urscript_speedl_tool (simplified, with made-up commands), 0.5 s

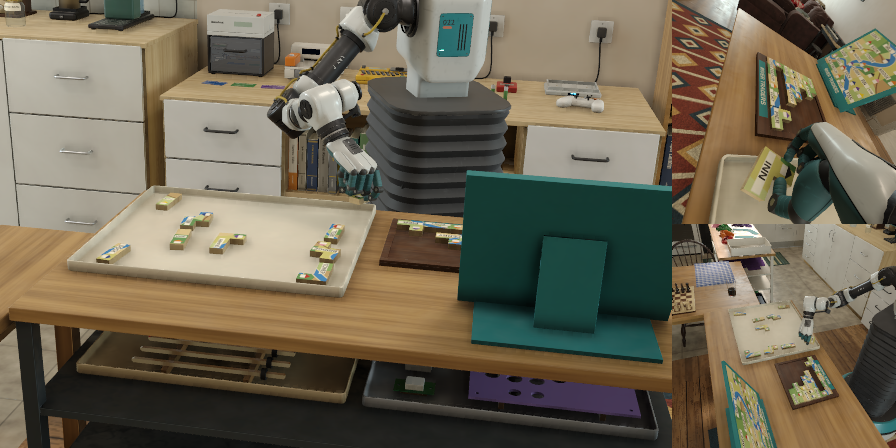R 70 655 1898, 0 100 0, 78 0 -62, 13, tips 18 27 107, 18 65 108, 7 45 63, -10 42 56, -22 41 51. Base. Camera 708, 1 35 94, 100 -3 0

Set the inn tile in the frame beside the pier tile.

speedl(in_tool([0.027, 0.029, -0.001, 0.00, 0.01, -0.41]), a=5)
rq_move(255)
set_thumb([0.000, 0.000, 0.000])
set_index([0.000, 0.000, 0.000])
set_middle([0.000, 0.000, 0.000])
set_ring([0.000, 0.000, 0.000])
set_little([0.000, 0.000, 0.000])
set_base([0.000, 0.000, 0.000])
